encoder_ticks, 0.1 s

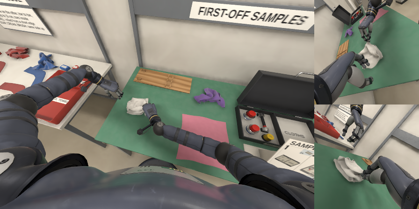R joints 26 12 -77 89 -42 -43 79, 480 125 908, 50 29 -82, 71 41 57, 0, tips 15 44 125, 24 47 125, 6 49 127, -10 43 56, -22 42 51. L joints 59 54 -75 68 116 -69 -89, 529 332 958, 0 0 -100, -2 100 0, 36, tips 15 -21 124, 24 -72 125, 6 -72 125, -10 -40 66, -21 -39 60. Torso joints 849. Base. Head 6 57. Camera 120 7 1546, 54 5 -84, 10 -100 0
2341,2189,1170,3064,1570,1558,2949,0,15,44,125,24,47,125,6,49,127,-10,43,56,-22,42,51,2717,2667,1196,2818,3370,1263,1031,36,15,-21,124,24,-72,125,6,-72,125,-10,-40,66,-21,-39,60,849,0,0,2048,2113,2699

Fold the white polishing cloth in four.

2338,2194,1172,3084,1578,1541,2937,0,19,74,111,19,33,119,4,33,116,-10,43,56,-21,42,51,2721,2608,1193,2756,3359,1223,968,36,15,-21,124,23,-72,125,6,-72,125,-10,-40,66,-21,-39,60,849,0,0,2048,2115,2699
